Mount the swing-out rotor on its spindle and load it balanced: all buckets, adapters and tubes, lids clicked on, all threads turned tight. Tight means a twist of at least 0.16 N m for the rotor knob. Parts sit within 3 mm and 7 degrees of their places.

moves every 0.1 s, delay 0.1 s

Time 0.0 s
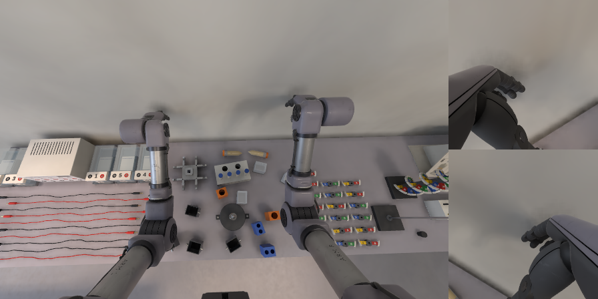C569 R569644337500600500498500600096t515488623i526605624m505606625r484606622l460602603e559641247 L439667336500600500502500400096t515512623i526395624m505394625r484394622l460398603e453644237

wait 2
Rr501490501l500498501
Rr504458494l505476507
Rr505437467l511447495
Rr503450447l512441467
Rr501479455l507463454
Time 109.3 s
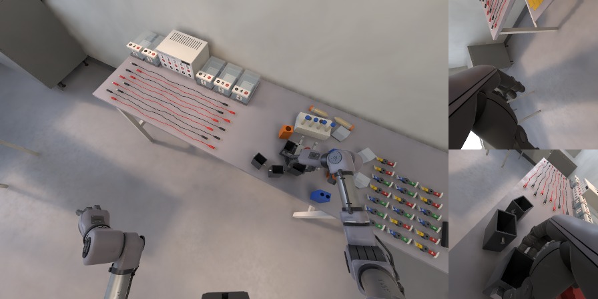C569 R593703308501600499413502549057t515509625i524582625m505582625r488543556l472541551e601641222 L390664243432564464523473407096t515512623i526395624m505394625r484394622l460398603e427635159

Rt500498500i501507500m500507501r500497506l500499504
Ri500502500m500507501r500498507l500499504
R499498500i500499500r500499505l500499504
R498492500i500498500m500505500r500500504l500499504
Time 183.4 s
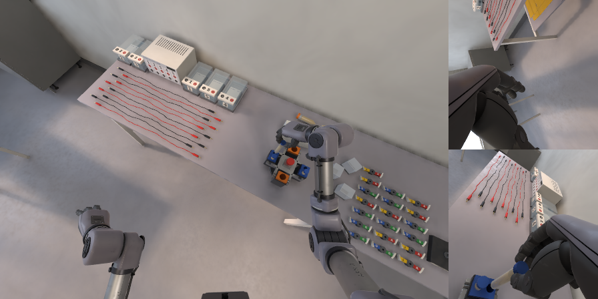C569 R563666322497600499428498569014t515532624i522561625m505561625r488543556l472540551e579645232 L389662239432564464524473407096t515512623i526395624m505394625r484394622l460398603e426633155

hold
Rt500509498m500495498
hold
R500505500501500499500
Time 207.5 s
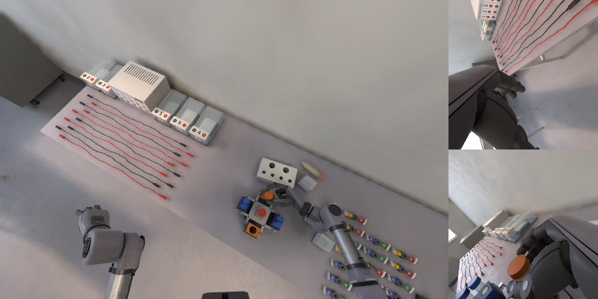C569 R551693272404527498498497600039t516520624i523575625m505573626r488541557l472539552e600635184 L389661242432564465523473407096t515512623i526395624m505394625r484394622l460398603e425632157

R500499500r500499506l500499505
R502494501499500499500r500500505l500499504
R505488502498501497500m500501500
R520491507496505490500t500497500i500503500m500503500r500500502
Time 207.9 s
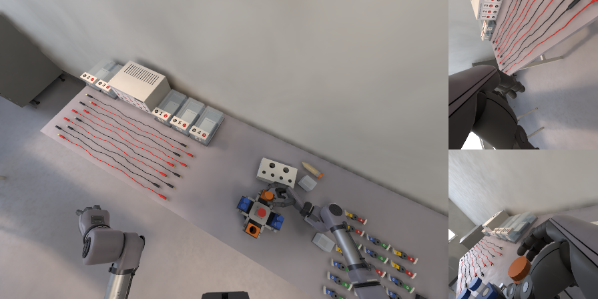C569 R551692273404527498498498600042t515518624i523576625m505575626r489540565l473537559e601634184 L389661242432564465523473407096t515512623i526395624m505394625r484394622l460398603e425632157

R536500513493510482500
R545506517491512478500t500498500i500502500
R545509518491513477500
R544510519492513477500
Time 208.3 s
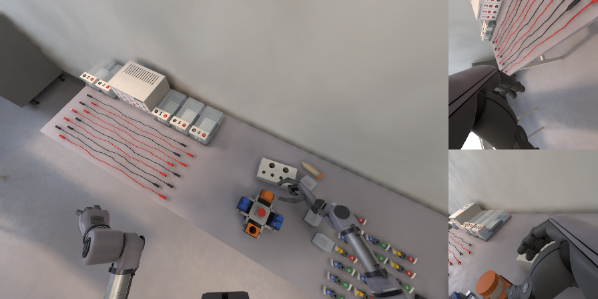C569 R566693278414550506511508599047t515516624i523578625m505578626r489540566l473537559e610627181 L389661242432564464523473407096t515512623i526395624m505394625r484394622l460398603e425632157

R545511520492513477500
R545511520492513477500
R549513521490514474500
R553515523489516471500
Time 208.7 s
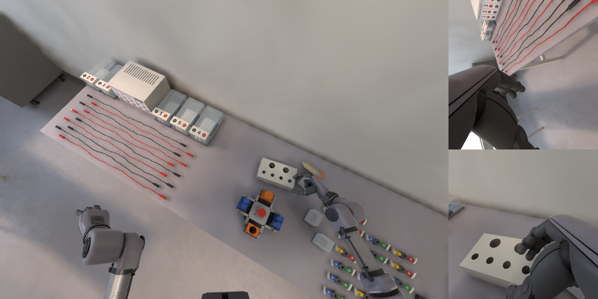C569 R586698286436576511532513594047t515516624i523578625m505578626r489540566l473537559e608628180 L389661242432564465523473407096t515512623i526395624m505394625r484394622l460398603e425632157

R556516525489517470500
R557517526489517469500
R555517524489516470500
R548516522489514473500
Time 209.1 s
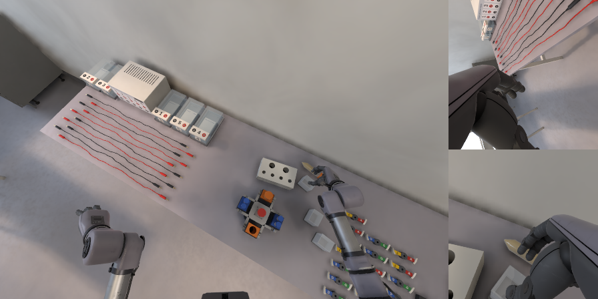C569 R611705296475597507556509582047t515516624i523578625m505578626r489540566l473537559e600637190 L389661242431564465523473407096t515512623i526395624m505394625r484394622l460398603e425632157

R537513517491511479500
R524509511494508486500
R513506505497504492500
R504503501499502496500
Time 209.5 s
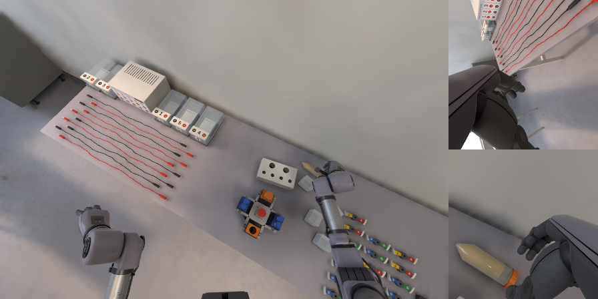C569 R625709302500600498569501573047t515516624i523578625m505578626r489540566l473537559e592643205 L389661242431564465523473407096t515512623i526395624m505394625r484394622l460398603e425632157

hold
hold
hold
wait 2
R501501499
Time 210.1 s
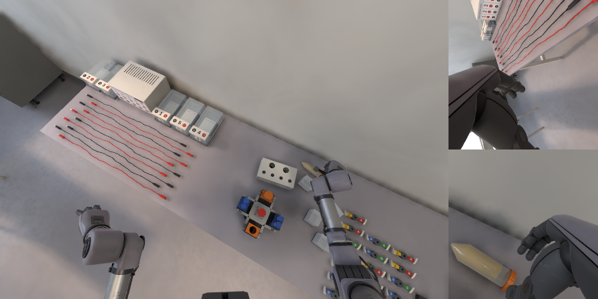C569 R626710302502600498569500572047t515516624i523578625m505578626r489540566l473537559e591644206 L389661242432564465523473407096t515512623i526395624m505394625r484394622l460398603e425632157

hold
hold
hold
R499506500
R499512500
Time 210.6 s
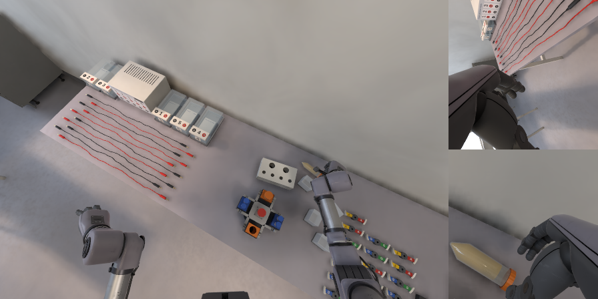C569 R626710301502600498569500572047t515516624i523578625m505578626r489540566l473537559e591643206 L389661242432564465523473407096t515512623i526395624m505394625r484394622l460398603e425632157

R499519500
R499523500
R499521500
R499516500t500503500i500498500m500498500
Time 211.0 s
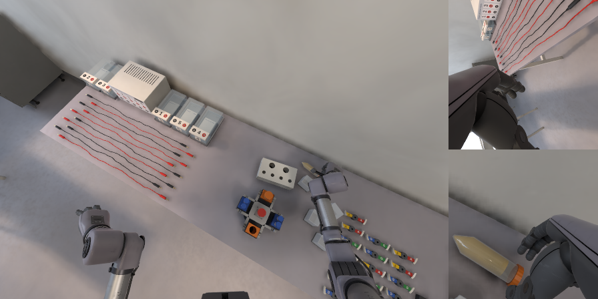C569 R626717301502600498569500572047t515516624i523578625m505578626r489540566l473537559e588645209 L389661242431564465523473407096t515512623i526395624m505394625r484394622l460398603e425632157

R500508500t500506500i500495500m500494500
hold
R500500500t500505500i500495500m500494500
Rt500504500i500495500m500494500
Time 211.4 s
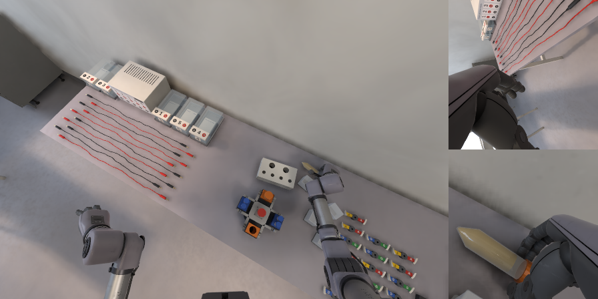C569 R626721301502600498569500572038t515520625i523574625m505573626r489540566l473537559e586645211 L389661242432564465523473407096t515512623i526395624m505394625r484394622l460398603e425632157

Rt500504500i500495500m500494500
Rt500499500i500495500m500499500
Ri500495500
Ri500495500m500500499
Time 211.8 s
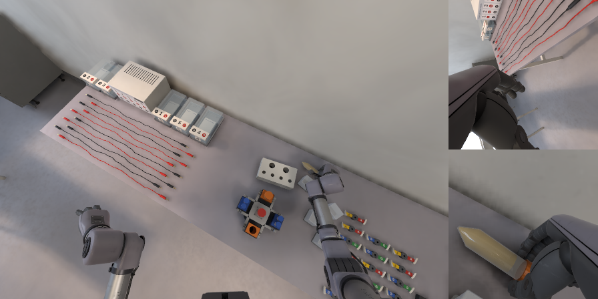C569 R626721301502600498569500572031t515522625i522568625m505569626r489540566l473537559e586645211 L389661242432564465523473407096t515512623i526395624m505394625r484394622l460398603e425632157

Rt500501500i499495500
Rt500505499i500498499m500498499
Rt501512498i500496499m500494499r500500498l500501499
Rt502519496i499493498m500492498r500500497l500500497
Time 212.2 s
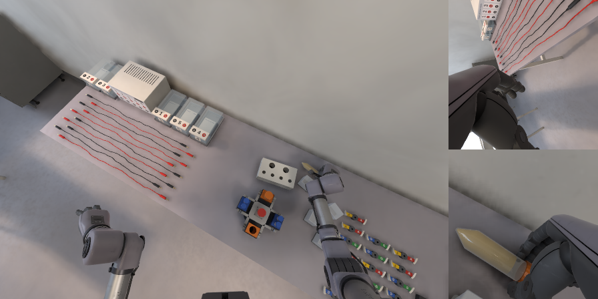C569 R626721301502600498569500572030t515521625i522564626m505569625r489540566l473537559e586645210 L389661242432564465523473407096t515512623i526395624m505394625r484394622l460398603e425632157

Rt502520495i499491497m500491497r500500497
R500498500t502520495i499490497m500490496r500500497l500500498
R500492500i499490497m500489496r500500497l500500498
R499483499500501502500t501515496i499493498m500490497r500500497l500500498
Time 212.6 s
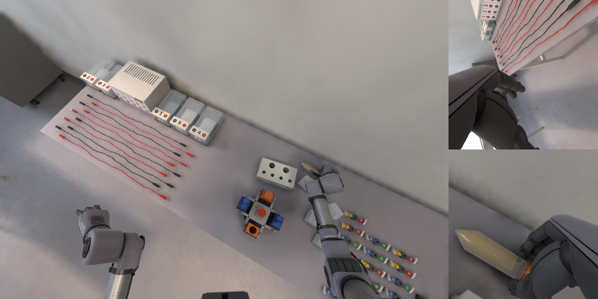C569 R626721301502600498569500572024t515525624i522563625m505567625r489540562l473537556e586645210 L389661242432564465523473407096t515512623i526395624m505394625r484394622l460398603e425632157

R493471494501505509500t501513497i500494498m500492498r500500497l500500498
R485462488503510517500t501514497r500501497l500501498
R477464482504516525500t501516496i499493498m500491497l500501498
R471471478504519530500t501518495m500490496r500501498l500501498
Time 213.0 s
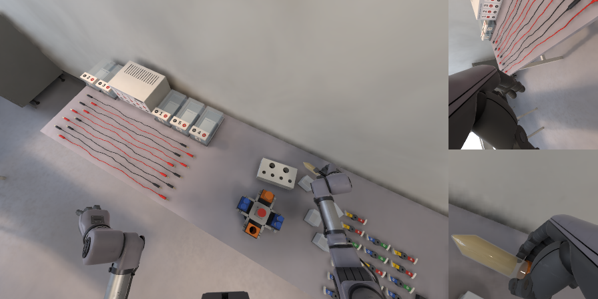C569 R622710299490600501574506567024t515525624i522562625m505567625r489540558l473538554e592643203 L389661242432564464523473407096t515512623i526395624m505394625r484394622l460398603e425632157

R467475476503521533500i499492498r500501499l500501498
R466477475501521534500r500501499
R464477475498522535500m500490497r500501499l500501499
R463478475495521535500
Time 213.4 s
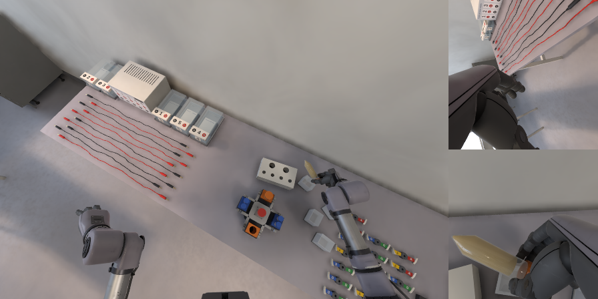C569 R607699290451586515580538546024t515525624i522562625m505567625r488542557l472539551e605634190 L389661242432564464523473407096t515512623i526395624m505394625r484394622l460398603e425632157

R462478474493521534500
R463479473491520533500
R462480473488520533500
R462480473486519533500
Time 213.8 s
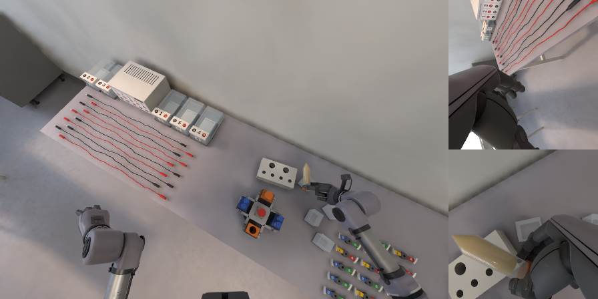C569 R591689280423557528563575519024t515525624i522562625m505567625r488542556l472540551e619618182 L389661242432564464523473407096t515512623i526395624m505394625r484394622l460398603e425632157

R461481472483518533500
R462482471481517532500
R462482472479516530500
R463483472478515529500
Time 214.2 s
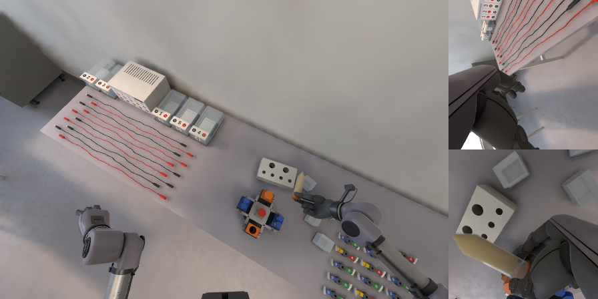C569 R574680269413527541523596487024t515525624i522562625m505567625r488542556l472540551e630603182 L389661242432564464523473407096t515512623i526395624m505394625r484394622l460398603e425632157

R463483471475514529500
R464484471474513529500
R465485472473511528500
R466485472472510527500
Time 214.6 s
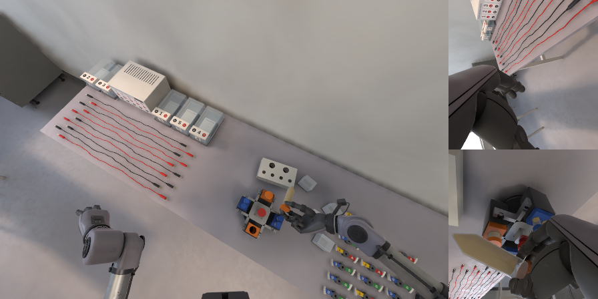C569 R558672258416507554479587455024t515525624i522562625m505567625r488542556l472540551e633597183 L389661242432564464523473407096t515512623i526395624m505394625r484394622l460398603e425632157

R467485473472508527500
R468486474471507527500
R468486474470506526500
R470489475470505525500
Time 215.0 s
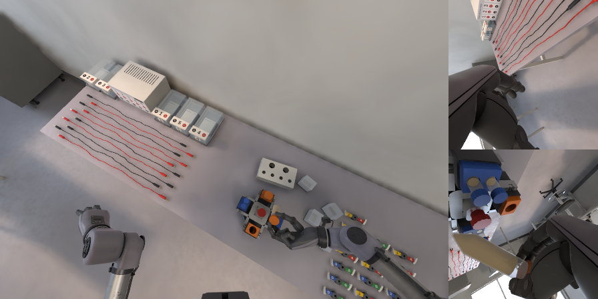C569 R545665247423499564444549433024t515525624i522562625m505567625r488542556l472540551e627603176 L389661242432564464523473407096t515512623i526395624m505394625r484394622l460398603e425632157

R473499477472504524500
R477510481477503520500
R485517488486501513500
R494518495494500506500
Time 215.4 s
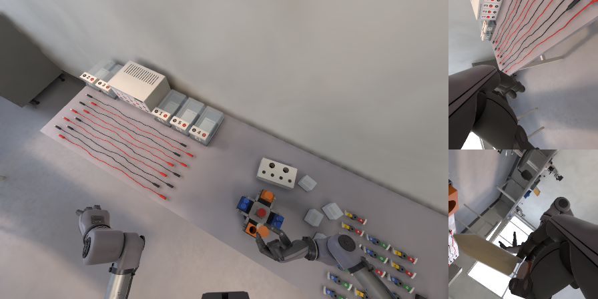C569 R533665238428500569431499428024t515525624i522562625m505567625r488542556l472540551e612614163 L389661242431564464523473407096t515512623i526395624m505394625r484394622l460398603e425632157

R500512500498500501500
R500505501
hold
hold
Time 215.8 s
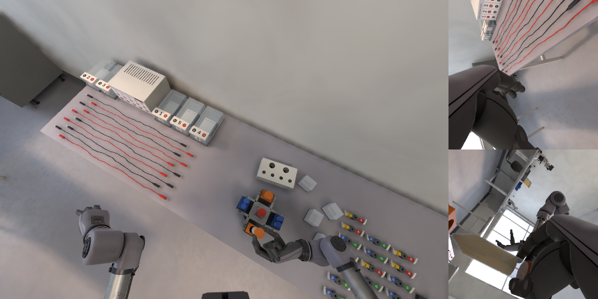C569 R532670237428500569431492428024t515525624i522562625m505567625r488542556l472540551e604619161 L389661242432564465523473407096t515512623i526395624m505394625r484394622l460398603e425632157

R499504501498500500500
R498509502496500500500
R498515502
R500518501t500517496m500489496r500501500
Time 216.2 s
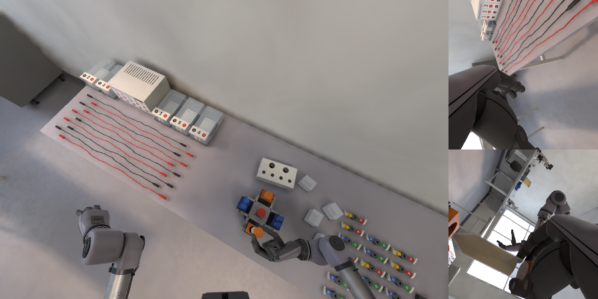C569 R531671237428502569431490428024t515525624i522562625m505567625r488542556l472540551e602621161 L389661242432564465523473407096t515512623i526395624m505394625r484394622l460398603e425632157

R500521500
R500524500
R500528500
R500530500
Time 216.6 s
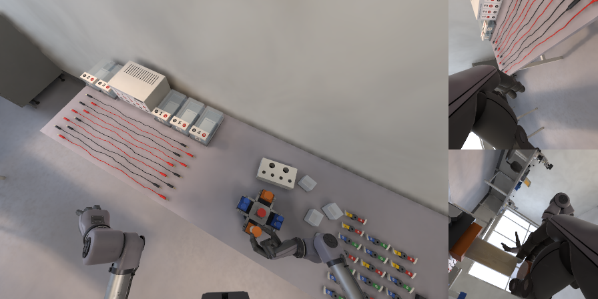C569 R531680237428502569431489428024t514525624i522562625m505567625r488543556l472540551e596626162 L389661242431564465523473407096t515512623i526395624m505394625r484394622l460398603e425632157

R500527500
R500522500
R501516500
R500512500
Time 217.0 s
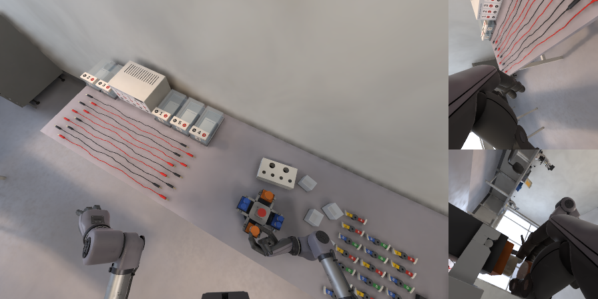C569 R531691237428502569431489428024t514525624i522562625m505567625r488543556l472540551e589632166 L389661242431564465523473407096t515512623i526395624m505394625r484394622l460398603e425632157

hold
R500502500
hold
hold
Rt501513497i500495499m500492497
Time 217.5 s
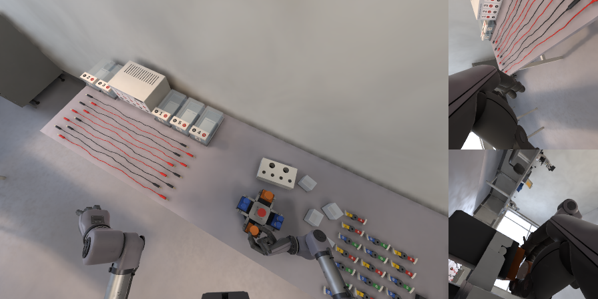C569 R531694237428502569431489428024t514525624i522562625m505567625r488543556l472540551e588634167 L389661242432564465523473407096t515512623i526395624m505394625r484394622l460398603e425632157

Rt500505499i500498499m500497499
Rt500499500i500501500m500501500
hold
Rt500499500i500501500m500501500
Ri500501500m500501500
Rt500497500i500503500m500503500
Rt500494500i501508500m500506500r500499503l500499502
Rt500494500i501510500m500506500r500498506l500499504
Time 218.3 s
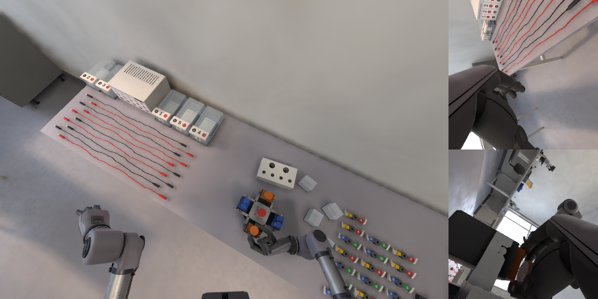C569 R531694237428502569431489428031t514521624i522566625m505570625r488543556l472540551e588634167 L389661242432564465523473407096t515512623i526395624m505394625r484394622l460398603e425632157

Rt500497500r500497507l500499505
Rt501500500m500501500r500498506l500499505
Rr500499504l500499504
R500499500i500501500l500499503
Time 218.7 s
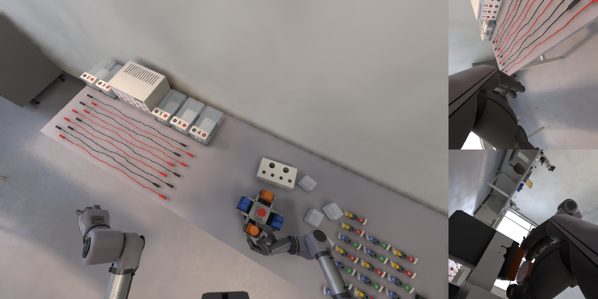C569 R531694237428502569431489428042t515517624i523574625m505575625r489540564l473538557e588634167 L389661242432564465523473407096t515512623i526395624m505394625r484394622l460398603e425632157

R500491500t500501500
R500481500t500499500i500502500m500502500r500500501
R501463501501500499500t500495500i500505500m500505500
R503450503505499498500t500492500i501508500m500508500
